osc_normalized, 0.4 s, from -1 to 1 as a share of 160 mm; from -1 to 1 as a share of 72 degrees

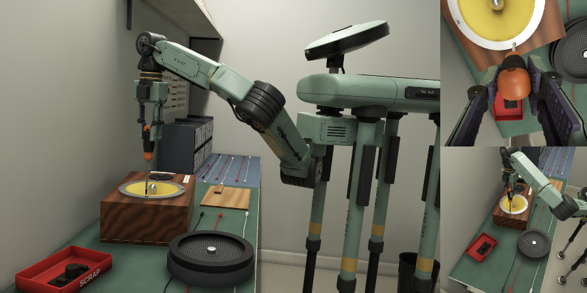R 701 39 323, 0 0 -100, -87 49 0, 31. Base. Camera 615 1114 462, -11 -98 -15, -99 10 7

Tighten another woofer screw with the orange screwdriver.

[0.019, 0.000, 0.004, -0.002, 0.000, 0.677, 1.00, 0.000, 0.000, 0.000]
